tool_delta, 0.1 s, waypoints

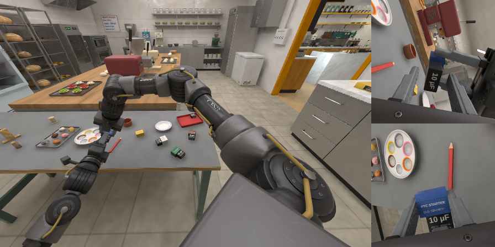R -387 405 482, -51 84 20, 86 50 11, 44. L -383 414 441, -12 0 99, 50 -86 6, 46. Camera 1392, 0 59 81, 100 0 0

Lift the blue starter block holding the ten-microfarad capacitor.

R501500500500500500490 L500500500499500500455
